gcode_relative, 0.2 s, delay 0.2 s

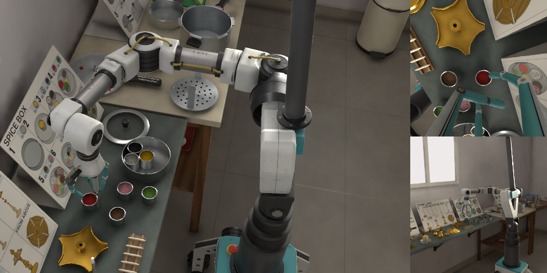R 547 83 66, 0 -2 -100, 58 -82 1, 70, tips 0 53 155, 31 18 200, -31 18 199. Camera 246 1029 1479, 0 -66 -76, -99 -9 8

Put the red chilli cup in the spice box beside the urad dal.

G91 G1 X-0.2 Y-0.2 Z0.4 A0.0 B0.0 C0.0 S70.3
